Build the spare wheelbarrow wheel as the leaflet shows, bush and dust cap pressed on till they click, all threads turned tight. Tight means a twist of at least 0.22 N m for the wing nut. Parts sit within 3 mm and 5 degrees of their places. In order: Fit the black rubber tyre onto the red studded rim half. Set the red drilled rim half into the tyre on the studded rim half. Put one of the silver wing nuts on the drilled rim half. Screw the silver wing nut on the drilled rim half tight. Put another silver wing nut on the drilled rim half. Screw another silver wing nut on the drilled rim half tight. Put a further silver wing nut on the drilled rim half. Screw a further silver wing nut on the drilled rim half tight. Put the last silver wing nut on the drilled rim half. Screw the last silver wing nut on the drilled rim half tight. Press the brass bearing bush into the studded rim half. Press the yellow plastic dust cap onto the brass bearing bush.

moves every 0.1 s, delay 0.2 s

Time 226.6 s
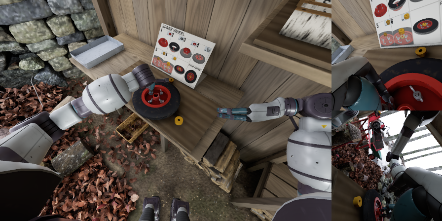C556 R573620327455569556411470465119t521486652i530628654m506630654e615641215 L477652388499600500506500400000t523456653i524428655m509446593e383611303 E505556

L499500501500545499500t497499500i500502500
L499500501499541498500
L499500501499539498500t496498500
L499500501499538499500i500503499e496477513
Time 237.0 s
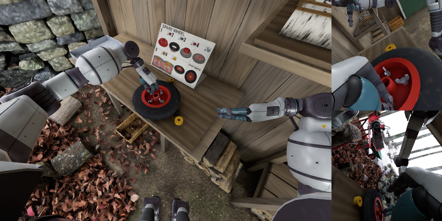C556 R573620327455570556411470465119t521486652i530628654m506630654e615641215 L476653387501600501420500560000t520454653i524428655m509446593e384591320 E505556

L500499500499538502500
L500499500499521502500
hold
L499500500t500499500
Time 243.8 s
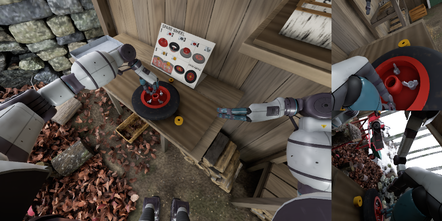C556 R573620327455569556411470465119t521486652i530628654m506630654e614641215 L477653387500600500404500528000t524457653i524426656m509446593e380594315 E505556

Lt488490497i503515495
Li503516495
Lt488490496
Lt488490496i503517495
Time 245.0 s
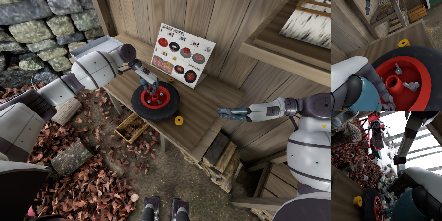C556 R573620327455569556411470465119t521486652i530628654m506630654e614641215 L477653387500600500404500528000t522457654i524427655m509446593e380594315 E505556

hold
Lt489488495
Li503519493
Lt491488495
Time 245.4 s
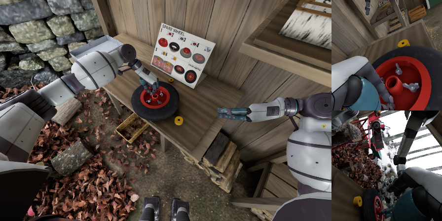C556 R573620327455569556411470465119t521486652i530628654m506630654e614641215 L477653387500600500404500528000t519456653i524428655m509446593e380594315 E505556

hold
Lt492487495
hold
Lt493487495i504520493
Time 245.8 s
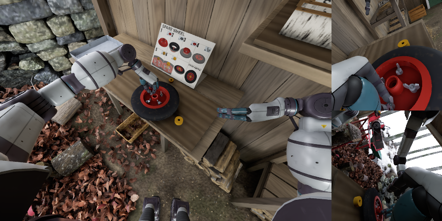C556 R573620327455569556411470465119t521486652i530628654m506630654e614641215 L477653387500600500404500528000t519456653i524428655m509446593e380594315 E505556

hold
Lt494487495
hold
Lt495487495
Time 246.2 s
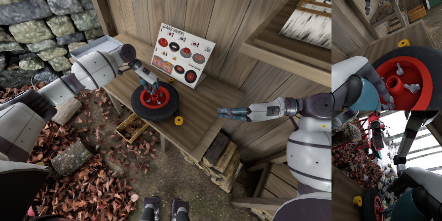C556 R573620327455569556411470465119t521486652i530628654m506630654e614641215 L477653387500600500404500528000t519456653i525428655m509446593e380594315 E505556

hold
Li502519492
hold
Lt496486496
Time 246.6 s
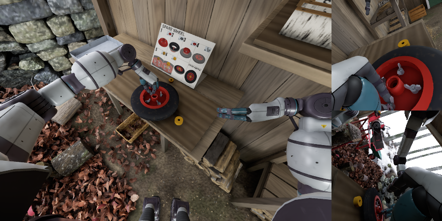C556 R573620327455569556411470465119t521486652i530628654m506630654e614641215 L477653387500600500404500528000t519456653i524429655m509446593e380594315 E505556

Li503518493
hold
Lt497486495
hold
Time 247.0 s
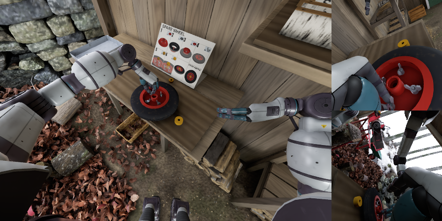C556 R573620327455569556411470465119t521486652i530628654m506630654e614641215 L477653387500600500404500528000t519456653i524429655m509446593e380594315 E505556

Lt498486495i503517493
hold
hold
L499498499500490500500t499489496i502514494
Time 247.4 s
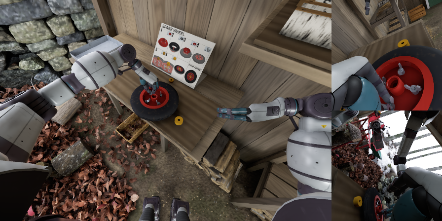C556 R573620327455569556411470465119t521486652i530628654m506630654e614641215 L477653387500600500404500528000t519456653i524429655m509446593e380594315 E505556

L499499500500474500500t499490496i502513494
L499498500500463500500t500490496i502512495e473498479
L499497499500460499500t500492497i501506497
L499492499501466499500t500495498i500504498
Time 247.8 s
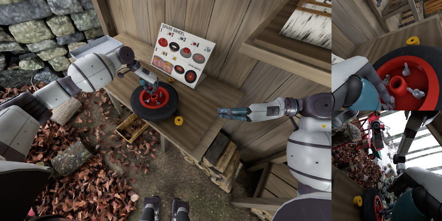C556 R573620327454569556411470465119t521486652i530628654m506630654e614641215 L476653387500600500400500505000t519454652i525433653m509446593e377595311 E505556

L500488499501476499500t501500500i500501500
L501484499501485499500t502506502i499495502
L500482499500491500500t502507502i499493503
L501482501500496500500i499493503
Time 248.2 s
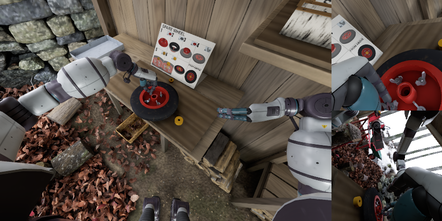C556 R573620327455569556411470465119t521486652i530628654m506630654e614641215 L476648387500600500408500461000t520452651i525433653m509446593e368593304 E505556

L503486504t500503501i499496501
L506490506
L510490510i500499500
L511490512
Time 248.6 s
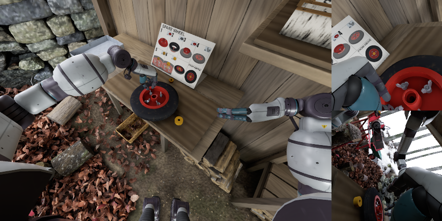C556 R573620327455569556411470465119t521486652i530628654m506630654e615641215 L478642388500600500410500457002t521458653i524426655m509446593e368591306 E505556

L510494511
L506497507
L503499503
hold
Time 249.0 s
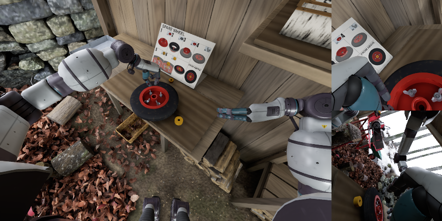C556 R573620327455569556411470465119t521486652i530628654m506630654e614641215 L481640392500600500409500458002t521458653i524426655m509446593e371591309 E505556

hold
hold
Lt500502501i500496501m500500501
Lt500515503i500482503m499498516
Lt500534502i503463502m498484540
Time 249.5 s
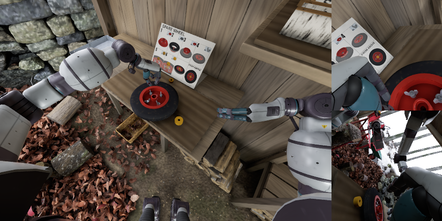C556 R573620327455569556411470465119t521486652i530628654m506630654e614641215 L482639393500600500409500458002t521458653i524426655m509446593e372591310 E505556

Lt500546499i508455499m499447555
Lt500540495i509465495m501431541
Lt500523496m502451517
Lm502472502
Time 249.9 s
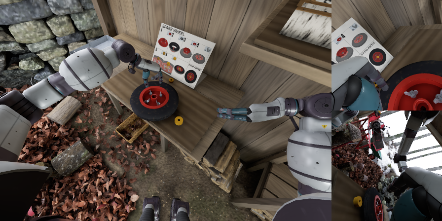C556 R573620327455569556411470465119t521486652i530628654m506630654e614641215 L482640392500600500409500458081t521498655i529382656m507412648e372591310 E505556

Li501498500
hold
Li500502501m500499499
L502500503t500497501i500508501m500503499
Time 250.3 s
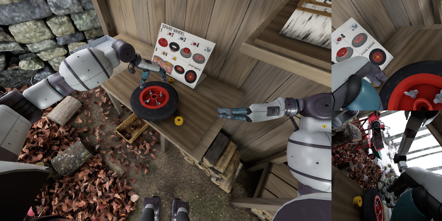C556 R573620327455569556411470465119t521486652i530628654m506630654e614641215 L482640392500600500409500458119t521513652i533370653m509372655e372591310 E505556

L507500508500502500500t500493502i500511501m500507500
L516501517500504500500t500491501i500511500m500509500
L526501526500506500500t500489500i500509499m500510500
L532502533500507500500t500490500i500509500m500511500
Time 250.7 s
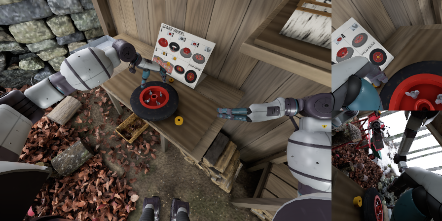C556 R573620327455569556411470465119t521486652i530628654m506630654e615641215 L483640394500600500409500458114t521511653i533379655m509374654e374591311 E505556

L536501537500508500500t500490500i500510500m500511500e546497532
L536503538500509501500t500490500i500511500m500511500
L535505537501509501500t500490500i500511500m500510500
L530512531501507500500t500490500i500505500m500510500
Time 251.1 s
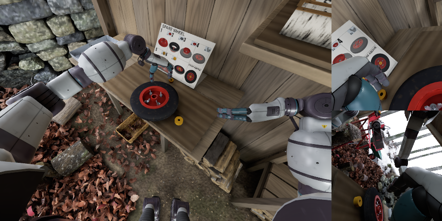C556 R573620327455570556411470465119t521486652i530628654m506630654e614641215 L495640406500600499405500468087t521497654i533391655m509388654e390592322 E505556

L524519525501505500500t500490500i500505500m500505500
L516524517501503500500t500498500m500505500
L509527510501502500500t500498500
L503524504t500498500i500502500
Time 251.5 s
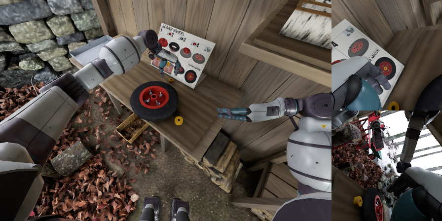C556 R573620327455570556411470465119t521486652i530628654m506630654e614641215 L508645420500600499402500478064t521484654i533401655m509400654e410591332 E505556

L501516501t501485498i500507499m500506498
L499508500501500500500t500499500i501500500m500501500
L499503500t500502500i500498500
hold
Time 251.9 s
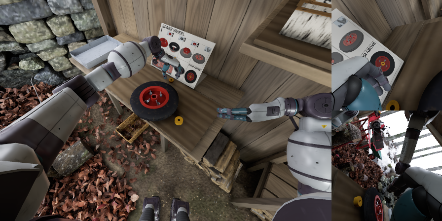C556 R573620327455569556411470465119t521486652i530628654m506630654e614641215 L511654422500600499402500480054t521479653i533406654m509404654e416595333 E505556

L500501500
hold
hold
L500503501t500498500i500502500m500502500
